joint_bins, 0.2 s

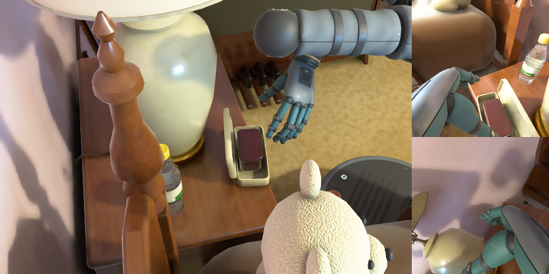R joints 21 22 -6 118 -110 54 -107, 474 -35 330, 5 100 5, 98 -4 -18, 96, tips 15 -12 123, 21 106 124, 4 106 125, -13 107 122, -28 104 102. L joints 103 43 -129 136 -102 112 52, 304 292 153, 44 35 -83, 60 -80 -2, 96, tips 15 15 122, 21 -106 124, 4 -109 124, -13 -109 120, -28 -107 100. Torso joints 542. Camera 8 948 885, 39 -54 -75, -84 -54 -5

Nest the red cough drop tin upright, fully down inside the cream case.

done
